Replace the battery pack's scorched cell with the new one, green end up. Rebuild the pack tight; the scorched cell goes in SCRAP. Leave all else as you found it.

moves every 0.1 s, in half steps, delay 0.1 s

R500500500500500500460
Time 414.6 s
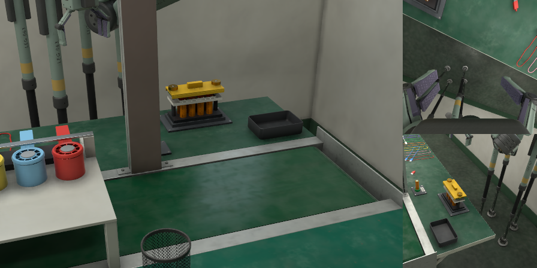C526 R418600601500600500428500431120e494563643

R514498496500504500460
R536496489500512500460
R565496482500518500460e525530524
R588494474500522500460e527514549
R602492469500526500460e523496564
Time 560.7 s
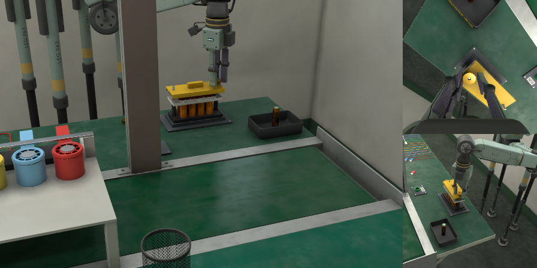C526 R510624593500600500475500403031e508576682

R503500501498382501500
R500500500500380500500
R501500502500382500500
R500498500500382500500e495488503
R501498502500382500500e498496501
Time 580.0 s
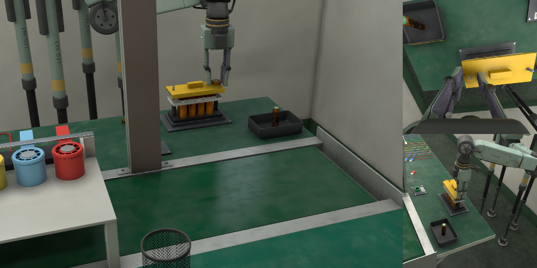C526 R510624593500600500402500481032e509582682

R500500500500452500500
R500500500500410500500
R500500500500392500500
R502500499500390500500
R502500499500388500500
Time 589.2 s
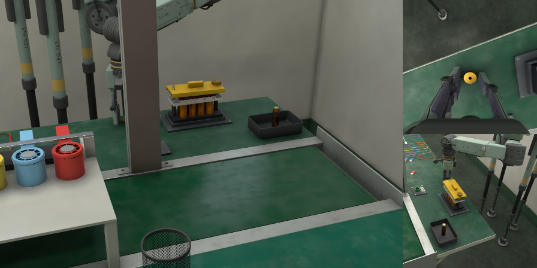C526 R446650583500600500600500498038e503574653

hold
hold
hold
hold
hold
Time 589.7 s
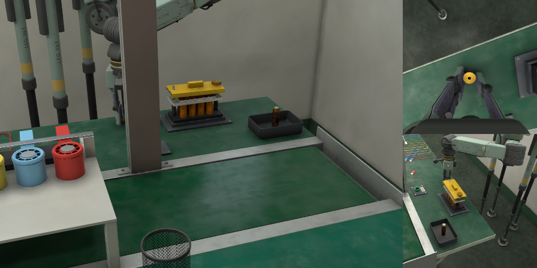C526 R446650583500600500600500498024e503574653

R500500500500500500491
hold
hold
hold
hold
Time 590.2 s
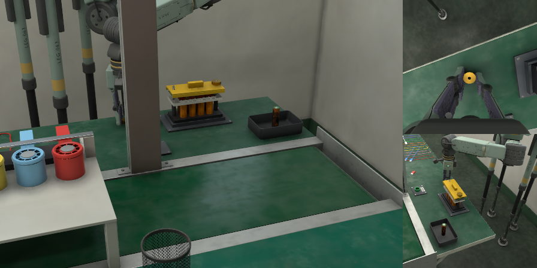C526 R446650583500600500600500498023e503574653

R500484500500460500500
R503466501500418500500e500492507
R516448499500402500500e502490518
R532438498500400500500e506498524
R548434497500402500500e505488533
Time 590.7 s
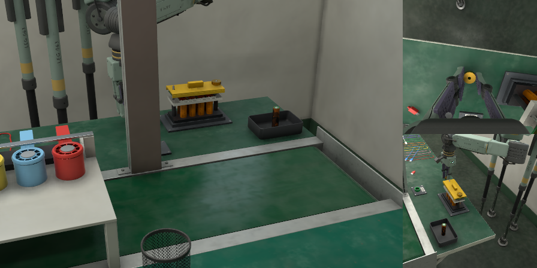C526 R449641583500600500584500554023e502572655

R560440497500404500500e507496533
R565438498500402500500e505492533
R567438497500402500500e502492525
R564440496502404499500e500486522
R564442496502402499500e493472522
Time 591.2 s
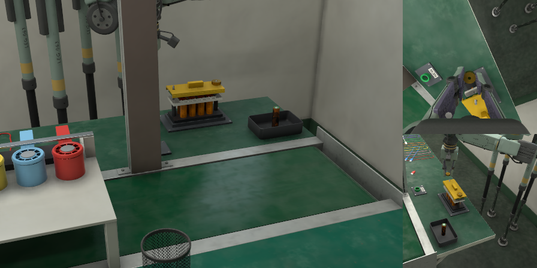C526 R467622582500600500499500600023e504569665

R555452497500402500500e490466521
R542466499500410500500e498490511
R528492499500444500500e505510504
R516512499
R507514500
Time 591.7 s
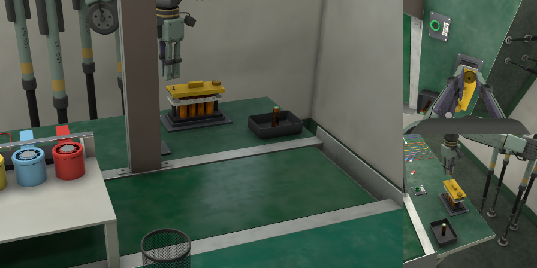C526 R477616582500600500440500580023e503567668

R502510499
hold
R500502500
hold
hold
R505506504500466500500
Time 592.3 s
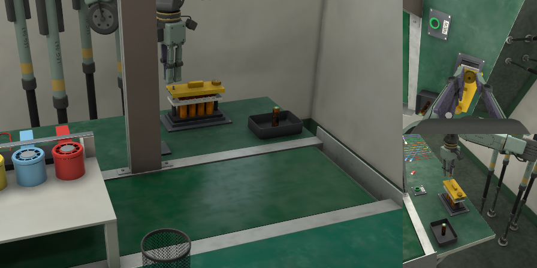C526 R478618582500600500441500581023e504568668

R510510505500436500500
R510510505500454500500
R506510506
R502510503500498500500
R501508502
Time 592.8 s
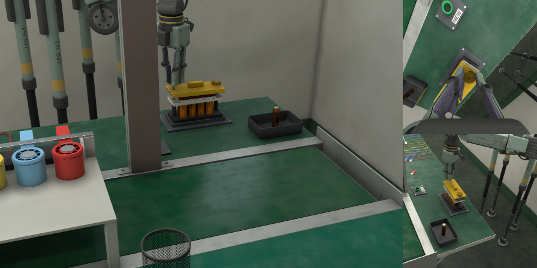C526 R480621583500600500419500559023e503566670

R500508500
R500510500
R500512500
R500512500
R500508500
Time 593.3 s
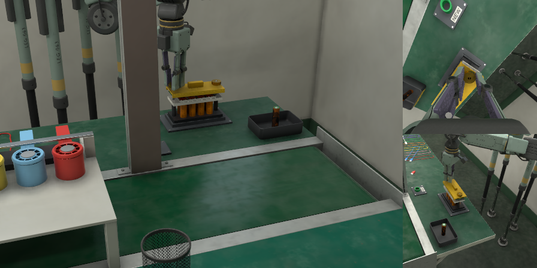C526 R480623583500600500419500559023e504567670

R500506500
hold
hold
R500502500500550500500
R500502500500600500500e513540491
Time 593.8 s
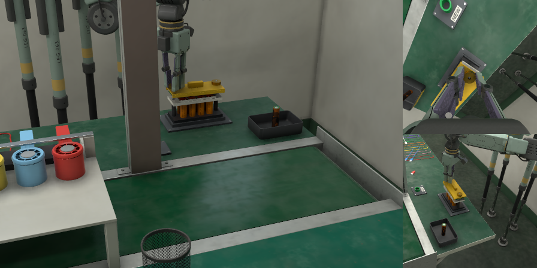C526 R480624583500600500422501563023e504567671

R500502500501616502500
R500502500500618500500
R500502500500618500500
R502502499500620500500
R502502499500620500500e503514493
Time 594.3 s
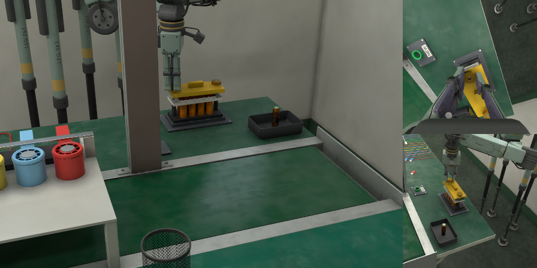C526 R480624583500600500530500595023e507578668

R502502499500620500500e501504497
R501502497500616500500
R501502497500620500500e499498498
R501502497499620498500
R499502498499616498500e500498500
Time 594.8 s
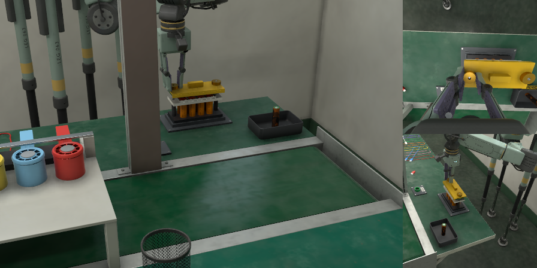C526 R480624583500600500599500514023e508579668

R501502497500618500500e499494503
R499502498500618500500
R499502498499618498500e499498498
R499502498500618500500e499496498
R499502498500620500500e499498498
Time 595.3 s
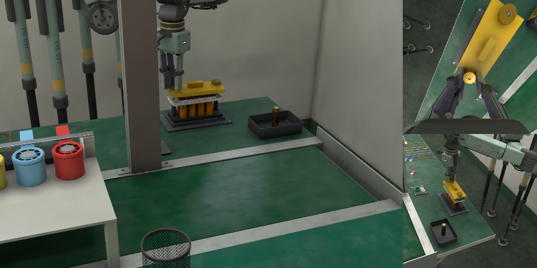C526 R480624583500600500556500417023e507579668

R499502498500618500500e499496503
R499502498500616500500
R499502498499618498500e502504499
R499502498500616500500e499496503
R499502498500620500500
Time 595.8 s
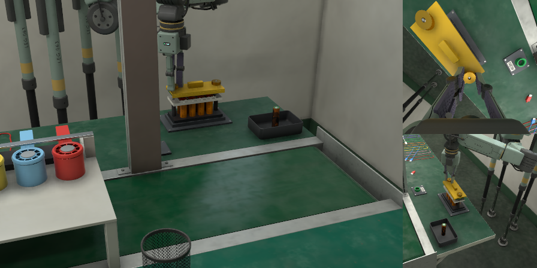C526 R480624583500600500450500413023e507579667

R499502498500618500500e501498504
R500502500498618501500
R498502501498618501500e504518499
R500502500500610500510
R499502498500570500508
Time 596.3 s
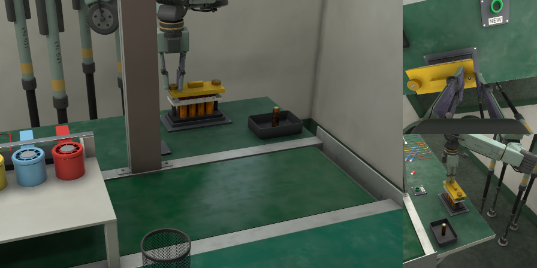C526 R480624583500600500400500503024e508582667

hold
hold
R501500502500492500500
R500500500500450500500
R500500500500406500500
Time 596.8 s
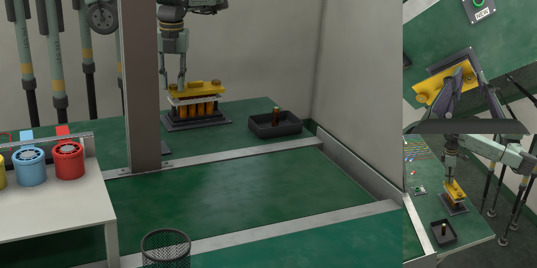C526 R480624583500600500400500508031e508583666

R500500500500386500500
R502498499500382500500
R502500499500380500500
R500500500498382501500e489462509
R500500500500380500500
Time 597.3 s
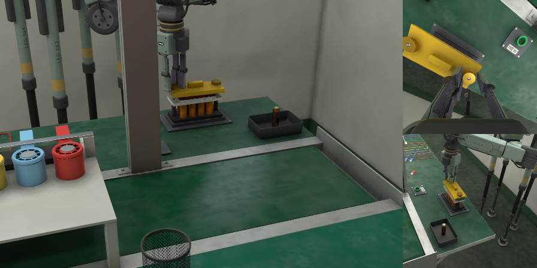C526 R480624583500600500455500411031e506573669

R500498500500380500500
R502500499500380500500e498492504
R503500501498384501500e502506503
R503500501500382500500e504510502
R501500502500384500500
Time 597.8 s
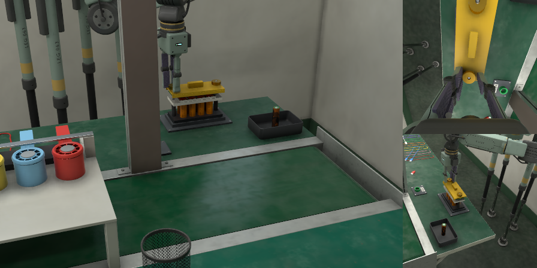C526 R480624583500600500561500421031e505570670

R500500500500384500500e501502502
R501500502500382500500e501500502
R500500500500380500500e503508501
R498500501500382500500
R498500501500384500500e501502502
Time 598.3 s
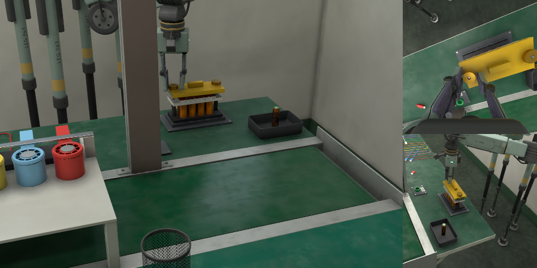C526 R480624583500600500598500520031e504569670

R499500503500384500500e501502502
R500502500500384500500e502504499
R500500500500382500500e500500500
R497498499500380500500e500498500
R498500501500384500500e500498500
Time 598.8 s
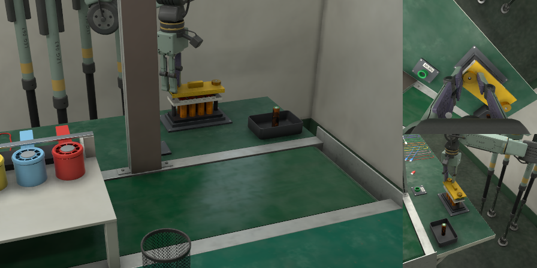C526 R480624583500600500537500593031e505569670

R500500500500382500500e500500500
R500500500500380500500e501504497
R499500498500382500500
R499500498500390500486
R500500500500430500500
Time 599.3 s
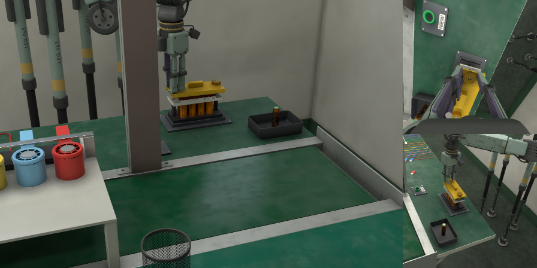C526 R480624583500600500427500568031e503566670

hold
hold
R500500500500500500500
hold
hold
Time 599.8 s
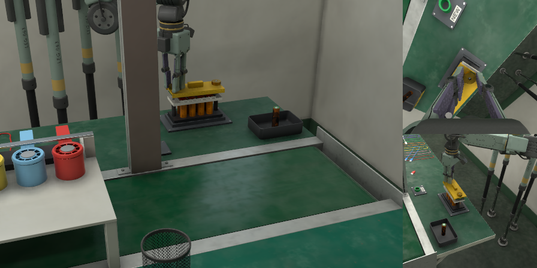C526 R480624583500600500420500560024e503565671

R500500500
hold
R500500500500500500492
hold
hold
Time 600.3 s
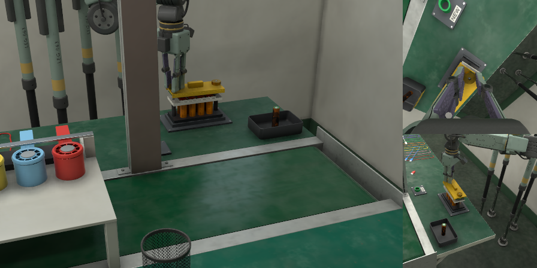C526 R480624583500600500420500560023e503565671

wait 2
R500500500500548500500
R500500500500598500500e516540495
R500500500500618500500
R501500502500616500500
R502500499500618500500
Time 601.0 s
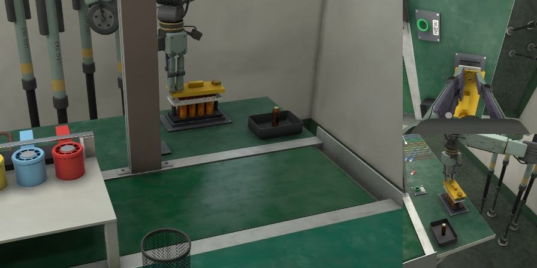C526 R480624583500600500476500597023e506573669

R502500499500618500500
R502500499500618500500e511540491
R502500499500616500500e505518497
R502500499500618500500e500500500
R502500499500618500500
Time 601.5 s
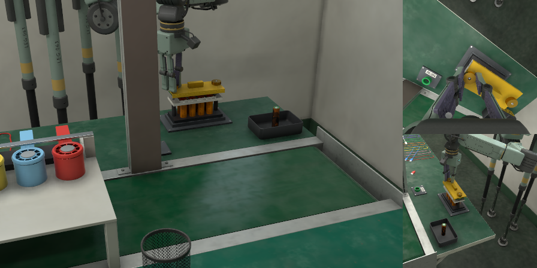C526 R480624583500600500577500564023e508579668

R501500497500616500500e499496503
R499500498500620500500
R499500498499618498500e500500500
R499500498499620498500e498492501
R501500497500620500500
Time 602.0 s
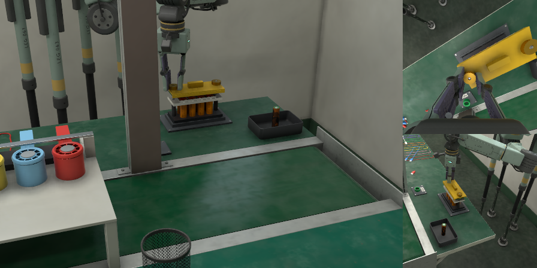C526 R480624583500600500592500461023e508579668

R499500498500620500500e498494501
R499500498500618500500
R499500498500618500500e501502497
R499500498500616500500e498490501
R497500499500620500500
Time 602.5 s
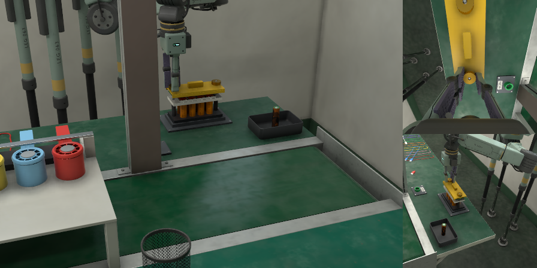C526 R480624583500600500505500400023e507579668

R497500499500620500500e501504502
R497500499500618500500e498494501
R500500500500618500500
R500500500500620500500e499496503
R500498500500618500500e499494503
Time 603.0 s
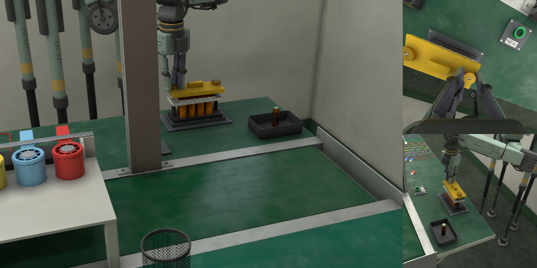C526 R480624583500600500418500442023e508580667

R500498500500608500510
R500500500500568500508
hold
R498500501500504500500
R500500500500492500500
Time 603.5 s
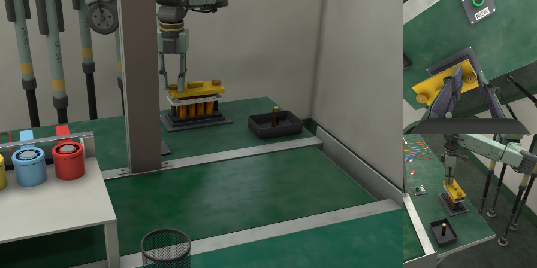C526 R480624583500600500401500513031e508581667

R500500500500450500500
R500498500500406500500
R500498500500386500500
R502500499500384500500
R502500499500380500500e488458510
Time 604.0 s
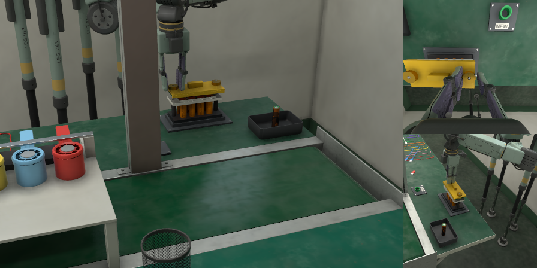C526 R480624583500600500415500447031e507575668

R500500500500380500500
R500500500500380500500e492474505
R502500499500384500500e499496503
R503500501498384501500e501504502
R501500502500382500500e502504503
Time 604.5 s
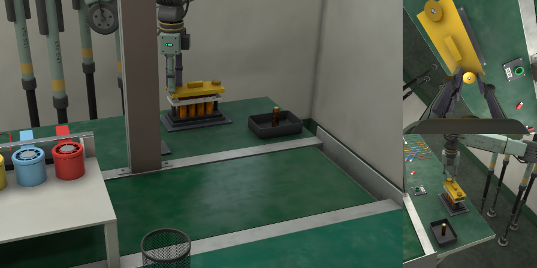C526 R480624583500600500499500400031e505569669

R500500500500382500500e498494501
R502500499500382500500e500502500
R501500502500380500500e499500503
R501500502500384500500e503506501
R500500500500384500500
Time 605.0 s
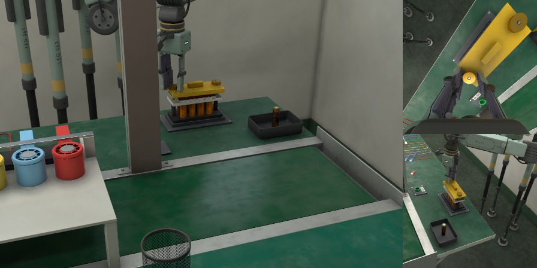C526 R480624583500600500594500466031e505570670

R500500500500382500500e500500500
R499500503500384500500e501500504
R498500501500384500500e503508501
R498500501500382500500e500500500
R500500500500380500500e502506499
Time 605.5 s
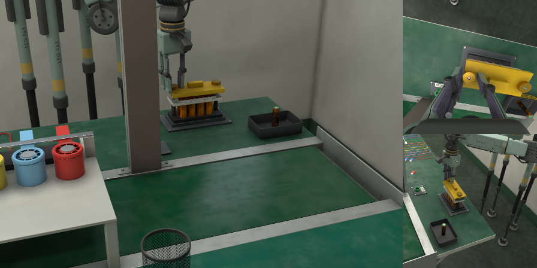C526 R480624583500600500573500568031e505570670

R500500500500380500500e500498500
R497500499500382500500e499500496
R497500499500382500500e499498498
R500500500500384500500
R500500500500382500500e497490502
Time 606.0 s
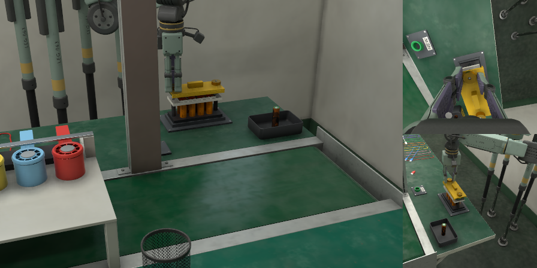C526 R480624583500600500470500595031e504568670

R500498500500388500486e500498500
R499502498501430502500
R500500500500474500500
hold
hold
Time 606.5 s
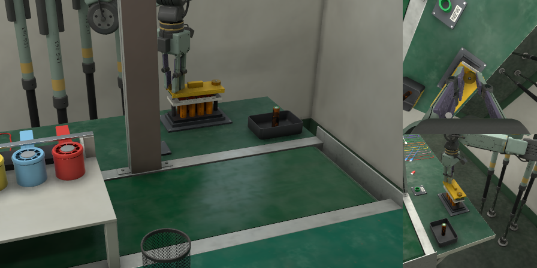C526 R480624583500600500419500558024e504567670

hold
R500500500500500500492
hold
hold
hold
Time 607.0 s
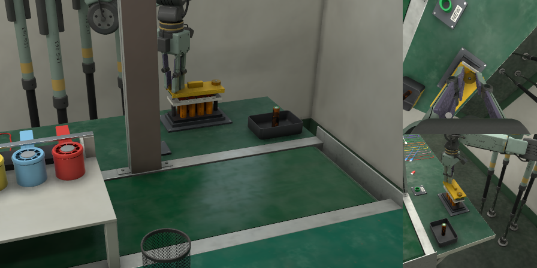C526 R480624583500600500419500558023e504567670

R500500500500550500500
R501500502500600500500
R501500502500616500500
R500500500500618500500e513542494
R502500499500616500500
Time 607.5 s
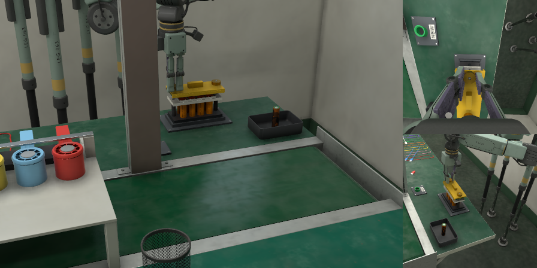C526 R480624583500600500475500597023e506572670

R502500499500618500500
R502500499500620500500e503512498
R502500499500620500500e501502502
R502500499500620500500
R502500499500618500500e500500500
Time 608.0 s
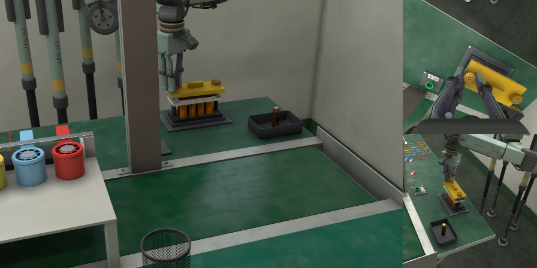C526 R480624583500600500577500564023e507579668

R502500499500618500500
R502500499499616498500e501504497
R501500497499616498500e497490499
R501498497500620500500
R501498497500618500500e499496498
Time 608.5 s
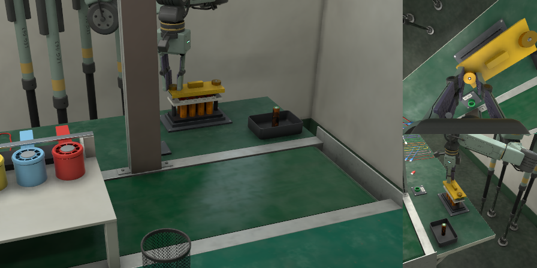C526 R480624583500600501586501449023e508580667

R499500498499618498500e498492501
R499500498497618499500
R499498498498618501500e498494501
R499498498500616500500
R497498499499620498500e498494501
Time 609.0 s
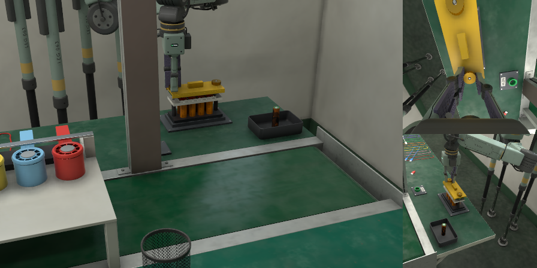C526 R480624583500600501505501400023e508579667

R497498499499620498500e499494503
R499498498500618500500
R499498498500620500500e498494501
R498498501500620500500
R498498501500620500500e503510501
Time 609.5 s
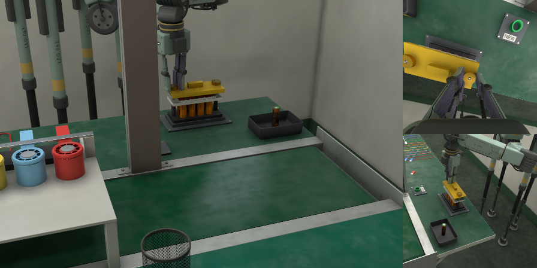C526 R480625583500600500412500453023e508579667

R498498501500612500510
R500498500500568500508
R501500502500522500500
hold
R500500500500492500500
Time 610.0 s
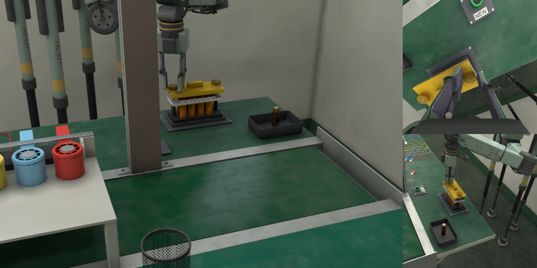C526 R480624583500600500401500515031e508583667

R499500498500450500500
R500500500500406500500
R500500500500384500500
R502500499500382500500
R502500499501384502500
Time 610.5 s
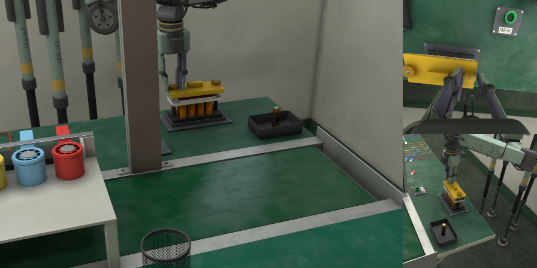C526 R480624583501600500421500439031e507576668

R500500500500384500500
R500500500500380500500
R502498499498382501500e494482506
R503500501498382501500e498492504
R500500500500384500500e497492502
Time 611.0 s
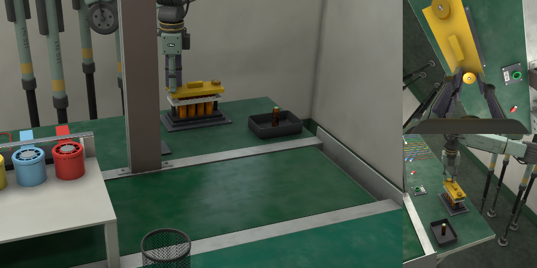C526 R480624583500600500520500402031e505570670

R500500500500382500500e500500500
R501500502500382500500e501502502
R501500502500384500500e501502502
R500500500500382500500e497494499
R500500500500384500500e501502502
